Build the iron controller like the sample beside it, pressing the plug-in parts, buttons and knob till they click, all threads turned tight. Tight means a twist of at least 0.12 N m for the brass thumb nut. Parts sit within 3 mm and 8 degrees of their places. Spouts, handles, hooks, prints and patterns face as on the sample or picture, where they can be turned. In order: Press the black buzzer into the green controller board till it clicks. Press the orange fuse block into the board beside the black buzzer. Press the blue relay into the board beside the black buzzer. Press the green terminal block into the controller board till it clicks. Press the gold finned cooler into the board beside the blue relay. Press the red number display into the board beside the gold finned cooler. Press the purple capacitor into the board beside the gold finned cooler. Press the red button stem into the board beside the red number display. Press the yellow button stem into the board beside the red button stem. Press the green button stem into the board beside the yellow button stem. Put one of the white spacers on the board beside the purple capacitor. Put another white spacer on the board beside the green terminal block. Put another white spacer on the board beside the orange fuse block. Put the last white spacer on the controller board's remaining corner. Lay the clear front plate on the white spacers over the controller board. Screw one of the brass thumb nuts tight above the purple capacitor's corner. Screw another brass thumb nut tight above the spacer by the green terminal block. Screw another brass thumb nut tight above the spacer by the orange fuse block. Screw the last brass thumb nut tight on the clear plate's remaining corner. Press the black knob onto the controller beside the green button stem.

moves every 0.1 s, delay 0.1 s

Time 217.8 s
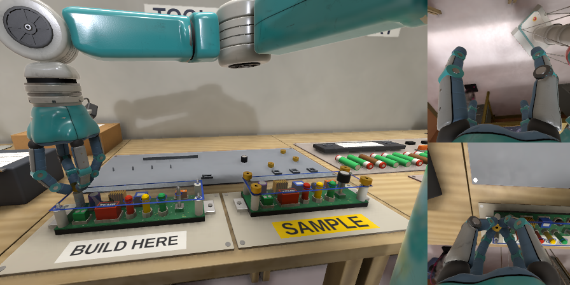C517 R444538313500600500582500443008t500489622i508500621m500510621r485500623e512478336 L389477194500600499569501572126t500573623i573500623m500427623r427500623e397449127 E454517

Rt500499500i501500500m500501500r499500500
Rt500498500i502500500m500502500r498500500
Rt500497500i503500500m500503500r497500500
R500499499r497500499
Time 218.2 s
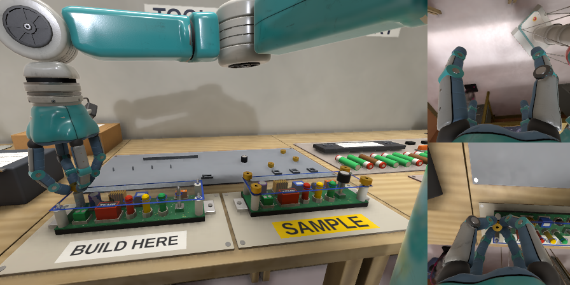C517 R444538313500600500582500443013t500486623i511500622m500513622r483500623e512478336 L389477194500600499569501572126t500573623i573500623m500427623r427500623e397449127 E454517

Rt500498500r498500500
Rm500501500r499500500
R500497499m500501499r501500500
R500491499
R502485500
